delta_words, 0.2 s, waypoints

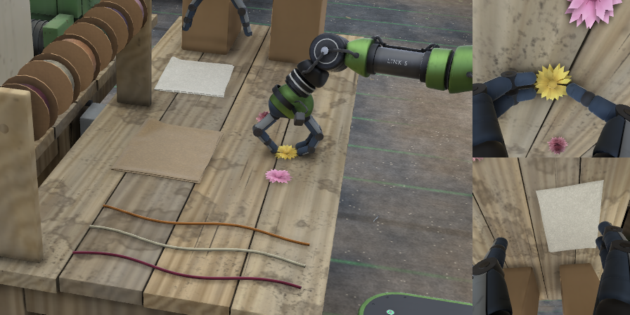R -12 629 1784, 0 100 0, -98 0 19, 126, tips 0 -75 146, 12 74 147, -12 74 147. L 147 777 1446, 0 100 0, -100 0 -6, 38, tips 0 28 129, 12 -27 131, -12 -27 130. Camera 781, 3 48 88, 100 -5 0

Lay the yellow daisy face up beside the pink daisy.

R right 0 L down 1 cw 1 close 14t500498499i500502500m500501500
